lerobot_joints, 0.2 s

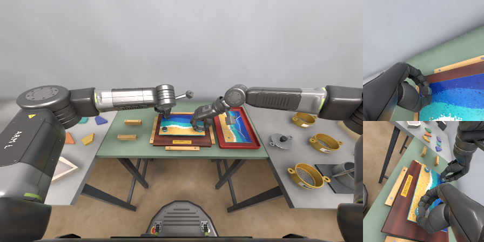R joints 102 43 -111 104 111 -40 -29, 447 -90 68, 0 -1 -100, 21 98 -1, 18, tips 14 31 124, 24 64 125, 6 64 125, -10 40 62, -21 39 56. L joints 91 24 -98 97 51 -86 98, 535 78 67, -1 0 -100, -94 -35 0, 17, tips 16 -29 124, 23 -61 125, 7 -62 126, -10 -40 63, -21 -39 57. Torso joints 294. Base. Head 0 46. Camera 92 -1 523, 66 0 -75, 0 -100 0
{"right_j1.pos": 101.5, "right_j2.pos": 43.0, "right_j3.pos": -111.2, "right_j4.pos": 103.7, "right_j5.pos": 110.5, "right_j6.pos": -40.3, "right_j7.pos": -28.9, "right_grip.pos": 19, "right_thumb_x.pos": 14.3, "right_thumb_y.pos": 30.7, "right_thumb_z.pos": 123.8, "right_index_x.pos": 24.0, "right_index_y.pos": 63.6, "right_index_z.pos": 125.4, "right_middle_x.pos": 6.3, "right_middle_y.pos": 63.7, "right_middle_z.pos": 125.2, "right_ring_x.pos": -9.8, "right_ring_y.pos": 40.1, "right_ring_z.pos": 62.4, "right_little_x.pos": -20.8, "right_little_y.pos": 39.3, "right_little_z.pos": 56.1, "left_j1.pos": 91.1, "left_j2.pos": 23.9, "left_j3.pos": -97.6, "left_j4.pos": 97.5, "left_j5.pos": 51.2, "left_j6.pos": -86.5, "left_j7.pos": 97.9, "left_grip.pos": 18, "left_thumb_x.pos": 15.8, "left_thumb_y.pos": -29.3, "left_thumb_z.pos": 124.2, "left_index_x.pos": 23.4, "left_index_y.pos": -60.8, "left_index_z.pos": 125.2, "left_middle_x.pos": 6.5, "left_middle_y.pos": -61.7, "left_middle_z.pos": 125.7, "left_ring_x.pos": -9.5, "left_ring_y.pos": -40.1, "left_ring_z.pos": 62.7, "left_little_x.pos": -20.6, "left_little_y.pos": -38.9, "left_little_z.pos": 56.6, "t1.pos": 294.2, "forward.pos": 0.0, "left.pos": 0.0, "turn_left.pos": 0.0, "pan.pos": 0.0, "tilt.pos": 46.2}

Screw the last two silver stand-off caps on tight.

{"right_j1.pos": 107.9, "right_j2.pos": 42.4, "right_j3.pos": -120.3, "right_j4.pos": 110.2, "right_j5.pos": 92.0, "right_j6.pos": -31.4, "right_j7.pos": 4.1, "right_grip.pos": 3, "right_thumb_x.pos": 16.3, "right_thumb_y.pos": 42.7, "right_thumb_z.pos": 119.8, "right_index_x.pos": 23.0, "right_index_y.pos": 55.6, "right_index_z.pos": 122.4, "right_middle_x.pos": 6.0, "right_middle_y.pos": 57.5, "right_middle_z.pos": 122.6, "right_ring_x.pos": -9.8, "right_ring_y.pos": 40.1, "right_ring_z.pos": 59.4, "right_little_x.pos": -20.0, "right_little_y.pos": 39.3, "right_little_z.pos": 54.9, "left_j1.pos": 90.8, "left_j2.pos": 29.3, "left_j3.pos": -98.1, "left_j4.pos": 100.9, "left_j5.pos": 49.8, "left_j6.pos": -74.6, "left_j7.pos": 83.9, "left_grip.pos": 2, "left_thumb_x.pos": 15.8, "left_thumb_y.pos": -42.3, "left_thumb_z.pos": 121.2, "left_index_x.pos": 22.4, "left_index_y.pos": -54.5, "left_index_z.pos": 123.0, "left_middle_x.pos": 5.5, "left_middle_y.pos": -52.7, "left_middle_z.pos": 122.7, "left_ring_x.pos": -9.5, "left_ring_y.pos": -40.2, "left_ring_z.pos": 59.7, "left_little_x.pos": -20.6, "left_little_y.pos": -38.9, "left_little_z.pos": 53.6, "t1.pos": 298.4, "forward.pos": -0.1, "left.pos": -0.1, "turn_left.pos": 0.0, "pan.pos": 0.0, "tilt.pos": 46.2}
